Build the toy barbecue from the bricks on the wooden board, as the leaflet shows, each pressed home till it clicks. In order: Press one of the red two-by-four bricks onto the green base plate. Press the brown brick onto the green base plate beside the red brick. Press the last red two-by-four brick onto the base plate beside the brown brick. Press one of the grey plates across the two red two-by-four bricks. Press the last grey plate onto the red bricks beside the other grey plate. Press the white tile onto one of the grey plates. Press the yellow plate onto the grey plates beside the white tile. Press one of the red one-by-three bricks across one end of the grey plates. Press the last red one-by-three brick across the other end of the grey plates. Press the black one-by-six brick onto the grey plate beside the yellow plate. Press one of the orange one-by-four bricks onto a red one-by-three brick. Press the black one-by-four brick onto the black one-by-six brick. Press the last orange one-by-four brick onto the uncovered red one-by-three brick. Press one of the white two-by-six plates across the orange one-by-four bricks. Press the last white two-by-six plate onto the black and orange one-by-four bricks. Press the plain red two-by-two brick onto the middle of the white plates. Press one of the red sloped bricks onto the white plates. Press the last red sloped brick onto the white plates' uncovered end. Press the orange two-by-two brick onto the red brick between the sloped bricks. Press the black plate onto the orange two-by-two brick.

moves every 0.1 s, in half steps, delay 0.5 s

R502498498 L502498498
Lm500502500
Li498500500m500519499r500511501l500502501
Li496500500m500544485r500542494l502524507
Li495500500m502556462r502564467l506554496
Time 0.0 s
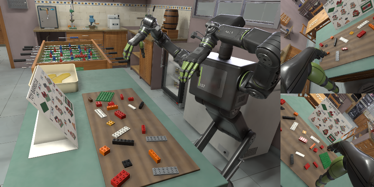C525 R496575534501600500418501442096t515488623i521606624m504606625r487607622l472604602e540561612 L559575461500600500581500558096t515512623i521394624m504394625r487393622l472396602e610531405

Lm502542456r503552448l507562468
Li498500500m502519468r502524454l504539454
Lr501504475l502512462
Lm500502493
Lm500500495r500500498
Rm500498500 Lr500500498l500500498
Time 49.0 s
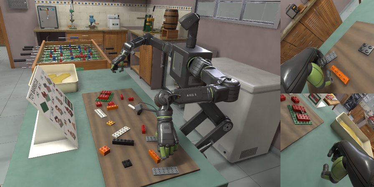C525 R461626607500600500415500448013t517527607i517567608m506543574r490540567l478539560e518572688 L527636393500600501488499599010t517471606i517435608m507456574r490460566l478461560e598583442

hold
hold
hold
L500496504
L499496506
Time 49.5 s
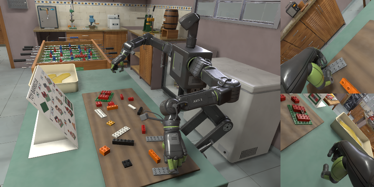C525 R461626607500600500415500448013t517527607i517567608m506543574r490540567l478539560e518572688 L532639384500600501486499599010t517471606i517435608m507456574r490460566l478461560e598583442

hold
L500496504
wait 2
L498510502498500502500
L496524500
L498524500
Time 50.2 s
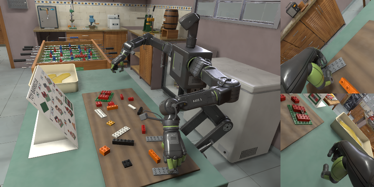C525 R461626607500600500415500448013t517527607i517567608m506543574r490540567l478539560e518572688 L531639384500600501486499599010t517471606i517435608m507456574r490460566l478461560e598583442

L500518502
hold
hold
hold
L502500502t500496500i500505501
L500502502
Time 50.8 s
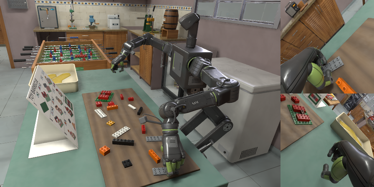C525 R461626607500600500415500448013t517527607i517567608m506543574r490540567l478539560e518572688 L530643384500600500487500599010t517471606i517435608m507456574r490460566l478461560e597583442

L500502502
L502504502500500498500t500499499i500501499
L502504502t501496497i501504497m500500497r500500497l501500498
Lt501492496i501507496
Lm500500497r500500497l501500497
L502500502t501491496i501509497m500500497r500500497l501500497
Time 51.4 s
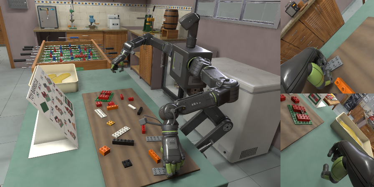C525 R461626607500600500415500448013t517527607i517567608m506543574r490540567l478539560e518572688 L530644384499600500486500599008t517470607i518437608m507456574r490460566l478461560e597583442

L502490502m500500497r500500497
L500476502m500500497r500500497l500500498
L497456508500502500500t501493497i501507497m500500497r500500497l500500498
L492444521500506500500t501495498i501505498m500500497l500500498
L474454555500518500500t501496498i501504498m500500497r500499497l500499498
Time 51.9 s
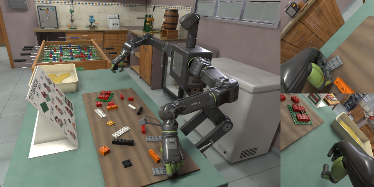C525 R461626607500600500415500448013t517527607i517567608m506543574r490540567l478539560e518572688 L530644384500600499487501599007t517469606i518437607m507456571r490460563l479461557e597583442

L455474587500528500500m500500497
L446484602500532500500t501495498m500499498l500499499
L443486606500534500500t501494497i501506497m500499498r499499499l500499499
L445488606500534500500l500499499
Re502500500 L445488606500534500500t501492496i501507496l500499499e476482498
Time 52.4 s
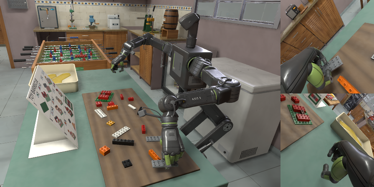C525 R461626607500600500415500448013t517527607i517567608m506543574r490540567l478539560e518572688 L529635387500600500490500600007t517469607i518438608m507456566r490460559l479461554e598583442

L446488604502534500500i502508496r500499499l500499499
L444486604502534500500t501491496
L445492606502534500500t501493497r500499499
L445492606500534500500i501506497r500499499
L446494604500534500500i501507496e445474508
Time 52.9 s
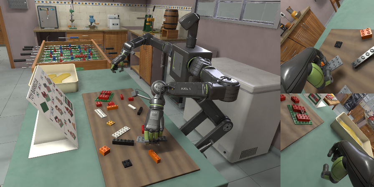C525 R461626607500600500415500448013t517527607i517567608m506543574r490540567l478539560e518572688 L514632412500600499519501598008t517469607i518438608m507455563r490459557l478459552e597582442

L444494604502534500500t500495498i500504498e443472510
L446494604500534500500t500496498e437474515
L447496606500536500500e434478519
L444496604502534502500r500500501e428482526
L444498602502534502500e429482530
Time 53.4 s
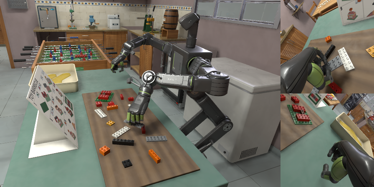C525 R461626607500600500415500448013t517527607i517567608m506543574r490540567l478539560e518572688 L496630444500600499552501585008t518469607i519438608m507455563r490457556l478458551e585576442

L444500602500534500500t501495497i501505497e427484534
L446500602500534500500t501494497i501506497e426486540
L446502602500534502500t501493497r500500499e428492544
L444502602502534502500i501507497e431496547
L444504602502534500500t501491496i501508496e433496551
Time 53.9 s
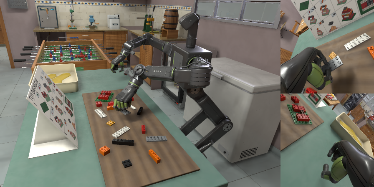C525 R461626607500600500415500448013t517527607i517567608m506543574r490540567l478539560e518572688 L480629473500600499577500564008t517469607i518438608m507455563r490457556l478458551e566570447

L446504602500534502500
L444504602500534502500t501490496i502509496
L444506600500532502500
L448506596502532502500e446510564
L455506585502528502500
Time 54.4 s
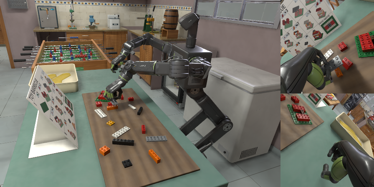C525 R461626607500600500415500448013t517527607i517567608m506543574r490540567l478539560e518572688 L463630501501600500593499536008t517469607i518438608m507455563r490457556l478458551e546566458

L463506568500524502500
L471506551500518502500
L483506530500510502500
L492508517502506502500t501492496i501508496
Lt500495497i500506497
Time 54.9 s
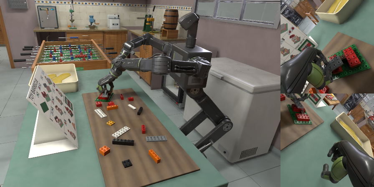C525 R461626608500600500415500448013t517527607i517567608m506543574r490540567l478539560e518572688 L447633529501600500600499505007t518469607i518438608m507455563r490457556l478458551e528568475

L502500498t500496498i500505498
L502498498
Lm500500501r500500501
Lt501495498
hold
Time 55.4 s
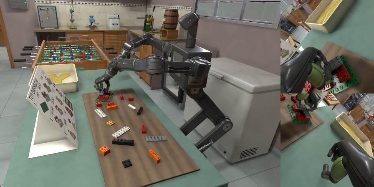C525 R461626608500600499415500448013t517527607i517567608m506543574r490540567l478539560e518572688 L441635540500600500600500492007t518469607i518438608m507455563r490457556l478458551e521572485

Li501505497m500500499r499499499
Li501506497
hold
Lt500494497
hold
hold
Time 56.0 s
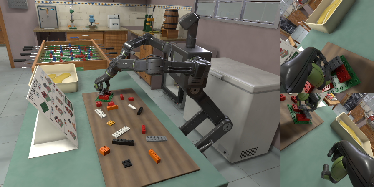C525 R461626608500600499415500448013t517527607i517567608m506543574r490540567l478539560e518572688 L441635540500600500600500492008t518469607i518438608m507455564r490457557l478458551e521572485

hold
L504498496
Lt500493497i501507497
L504498496
Lt501493497
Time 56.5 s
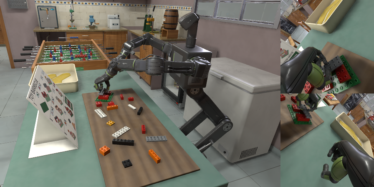C525 R461626608500600499415500448013t517527607i517567608m506543574r490540567l478539560e518572688 L441635540500600500600500492008t517469607i518438608m507455563r489457556l478458551e521572485

hold
Lt501492496
L504498500500502500500i502508496
L508498499500504500500
L510500497500506500500
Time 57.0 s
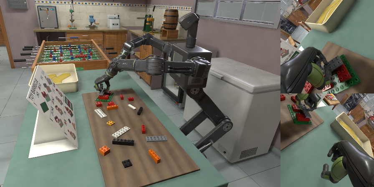C525 R461626608500600499415500448013t517527607i517567608m506543574r490540567l478539560e518572688 L441635539500600500600500492008t517469607i518438608m507455563r489457556l478458551e521572485

L504502496t500493497i501507496
L500504496t500496498i500505497
L498506496
L498510496m500500501
L500518496t500495498i501505498r500500501e498502504
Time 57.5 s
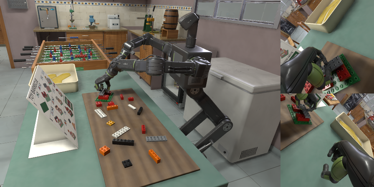C525 R461626608500600499415500448013t517527607i517567608m506543574r490540567l478539560e518572688 L442636539500600500600500491008t518469607i518438608m507455563r489457556l478458551e522572484

L504528496i501506498e496508504
L504540496t500494498i501507498
L502546496t500492498m500500499r500500499
L502542496t501491497i502508497
L502534496i502509497
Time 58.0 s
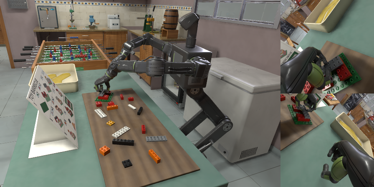C525 R461626608500600499415500448013t517527607i517567608m506543574r490540567l478539560e518572688 L441637539500600500599500489008t518469606i518438607m507455563r489457556l478458551e522574484

L502514496t501490497
L502502498i501510497
L504500498
hold
hold
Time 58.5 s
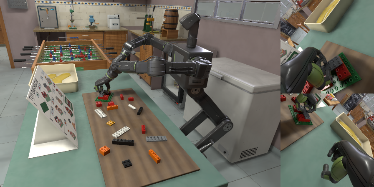C525 R462626608500600499415500448013t517527607i517567608m506543574r490540567l478539560e518572688 L441638539498600500599502489008t518469605i518437607m507455563r490457556l478458551e521574484

L504500498t501491496i502508497
L504500498t500497499i500503499
L504498498t500501500i500499500
L504494498t499503500i499497500
L504484498t500504500i500496500
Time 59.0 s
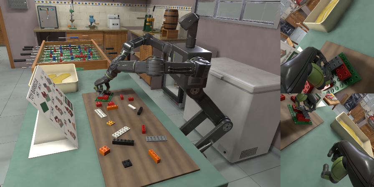C525 R460626608501600499415500448013t517527607i517567608m506543574r490540567l478539560e518572688 L441638539500600500599500489008t518469607i518438607m507455563r490457556l478458551e522574484

L506474495m500500501r500500501
L516470480500506500500i500498500m500501505r500500503l500500503
L532470458500514500500m500501506r500500504l501502505
L553476432500524500500m500500506r500501504l500501503e551490426
L569484412500532500500m500500506r501504505l501502505e573496408
L574488402502536500500m500500505r500503504e585506407
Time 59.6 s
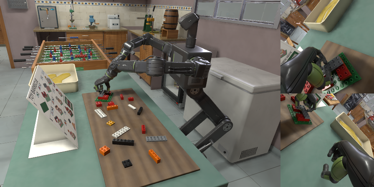C525 R461626608500600499415500448013t517527607i517567608m506543574r490540567l478539560e518572688 L441637538500600500599500489011t517472607i518435608m507455563r490457556l478458551e522573484

L574490402502536500500m500500504r500502503e588516417
L574492404500536500500r500500502l500500502e591522426
L576494404500536500500e594524436
L576496404500536500500r500499502e589528449
L574496402500536498500e586524459
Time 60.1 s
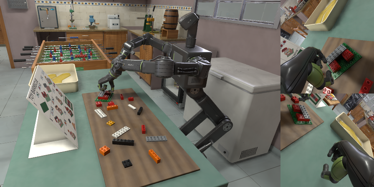C525 R461626608500600499415500448013t517527607i517567608m506543574r490540567l478539560e518572688 L452630524500600499596500472013t518473607i518433608m507456570r490459561l478460555e534570468

L574498400500536498500e583524467
L574502402500536500500e572522476
L574506404500536498500e565516483
L574506404500536498500e555514488
L572508402500534498500e548508493
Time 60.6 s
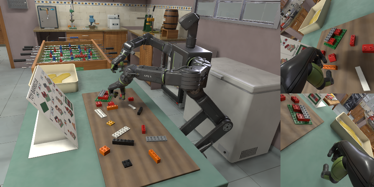C525 R461626607500600499415500448013t517527607i517567608m506543574r490540567l478539560e518572688 L473629498499600499582500442013t518473607i518433608m507456574r490460565l478461559e560576449

L572510402500534498500
L574512402500536500500
L574514404500536500500
L571514408500534498500
L564512415500530498500
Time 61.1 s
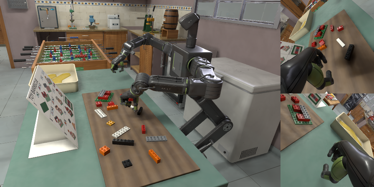C525 R461626607500600500415500448013t517527607i517567608m506543574r490540567l478539560e518572688 L494630471499600499557500418013t518473607i518433608m507456574r490460566l478461559e580581443

L551512432498526498500
L539512450498520498500
L525512467498512498500
L514510482500506498500
hold
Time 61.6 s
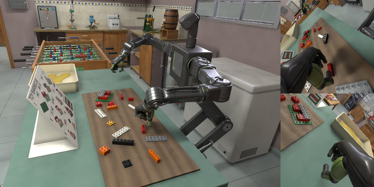C525 R461626607500600500415500448013t517527607i517567608m506543574r490540567l478539560e518572688 L514634445499600500528500404013t518473607i518433608m507456574r490460566l478461559e589583442

hold
L502498502498500500500
hold
hold
hold
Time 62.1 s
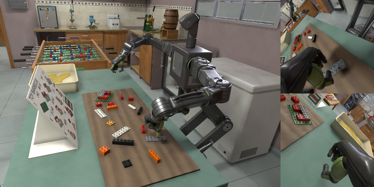C525 R461626607500600500415500448013t517527607i517567608m506543574r490540567l478539560e518572688 L524637432500600500513500401013t518473607i518433608m507456574r490460566l478461559e588584442

hold
L500496504
L501496506
hold
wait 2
L500518500t500498499i500502499
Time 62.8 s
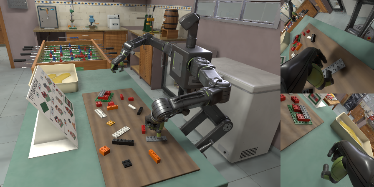C525 R461626607500600500415500448013t517527607i517567608m506543574r490540567l478539560e518572688 L524638432500600500513500401013t518473607i518433608m507456574r490460566l478461559e588584442

L500536498500502500500t500495498i500504498m500500498r500500498l501500498
L502532498t500498499i500501499m499500500r500500499l501500500
L502518500t500500501i500499501r500501500
L500508504t500502501r500500501
L500500504m500500501
hold
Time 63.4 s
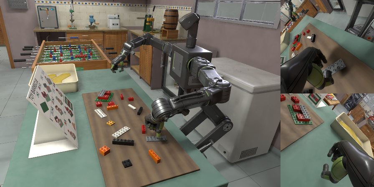C525 R461626607500600500415500448013t517527607i517567608m506543574r490540567l478539560e518572688 L524639432500600500513500401013t518473607i518434608m507456574r490460566l478461559e588584442

hold
L502500502t500495500i500504501
hold
Li500504501
Lt500500499i500500499
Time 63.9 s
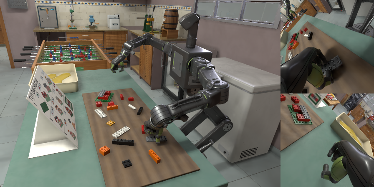C525 R461626607500600500415500448013t517527607i517567608m506543574r490540567l478539560e518572688 L524645432500600500512500401011t518472606i518435607m506456574r490460566l479461559e587585442

Lt501496498i501503498m500500498r500500498l500500499
Lt501493496i501507496m500500497r500500497l500500497
Lt501492497m500500497
L502498502t501491497i501509497m500500497r500500497
L502488502m500500497r500500497l501499498
L502474502m500500497l501499498
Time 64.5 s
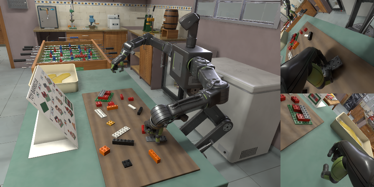C525 R461626607500600500415500448013t517527607i517567608m506543574r490540567l478539560e518572688 L524645432500600500512500401008t517470606i518437607m506456574r490460566l479461559e587585442

L499454506500498502500t501490496i502509496m500500497r500500497l500499498
L492444517500494502500
L469452551500482500500t500493497i501507497m500500497r500499497l500500498
L447468586500468498500m500500497e506490499
Re500496498 L434476601502464500500t501492496r500499498l500499498e500490500
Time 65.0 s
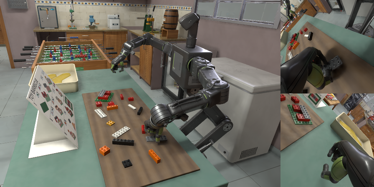C525 R461626607500600500415500448013t517527607i517567608m506543574r490540567l478539560e518572688 L524643432500600500512500401007t517469607i518438608m506456569r490460561l479460556e587585442

L432480604502464500500i501508496m500499498r499499498l500499498e492492501
L434482603502462500500t501491495i502509495m500499498
L434482603500462502500t501490495r499499499
L432486604500462502500r500498499
L432488604502462500500
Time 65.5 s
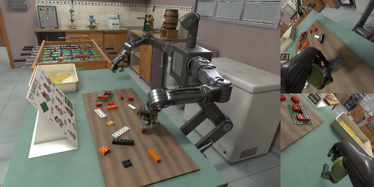C525 R461626607500600500415500448013t517527607i517567608m506543574r490540567l478539560e518572688 L515633445500600500528500404007t517469607i518438608m506456565r490459558l479459553e589583442

L434492603502462500500e447486510
L432492604500462502500e437476515
L434494603500462502500
L434498603500462502500
L432502604500462500500
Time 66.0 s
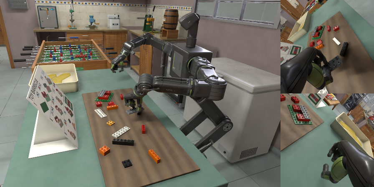C525 R461626607500600500415500448013t517527607i517567608m506543574r490540567l478539560e518571688 L495629472501600500560500420008t517469607i518438608m506455563r490457556l478458551e583581442

L432502600500464500500
L432504600500464502500e402472562
L432508602498462502500
L435508595498464502500
L443510586500468500500
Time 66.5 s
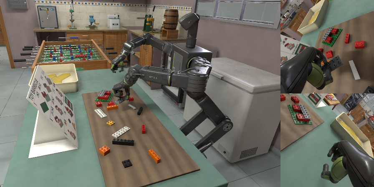C525 R461626607500600500415500448013t517527607i517567608m506543574r490540567l478539560e518571688 L476628500501600500584500446008t517469607i518438608m506455563r490457556l478458551e563576447

L453510569500472502500
L465510552498478502500
L477510533500486502500e470498543
L490510517e483500526
L496504504500498500500
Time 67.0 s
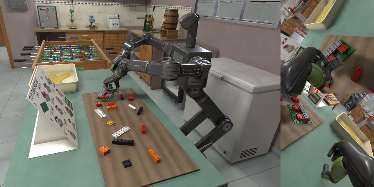C525 R461626608500600500415500448013t517527607i517567608m506543574r490540567l478539560e518571688 L457630527500600500597500477008t517469607i518438608m506455563r490457556l478458551e537570465

hold
hold
L502498500500500502500
hold
L504498498
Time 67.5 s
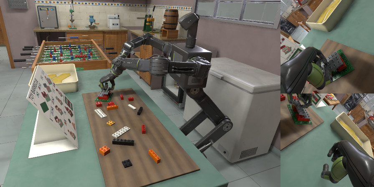C525 R461626608500600499415500448013t517527607i517567608m506543574r490540567l478539560e518572688 L449633538500600500600500491008t517469607i518438608m506455563r490457556l478458551e526570478

hold
hold
hold
hold
hold
